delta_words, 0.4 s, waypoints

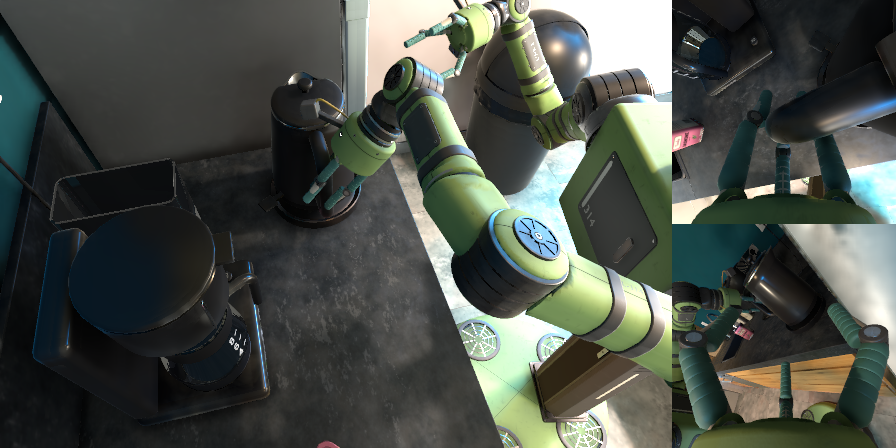R 155 563 798, -84 7 -54, -52 24 82, 102. L -44 591 472, -59 79 -15, -19 4 98, 33. Camera 748, -2 82 57, 100 3 0

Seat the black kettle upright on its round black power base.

R right 2 near 1 tipaway 0 L down 16 near 1 tipaway 1 tipright 1 close 9
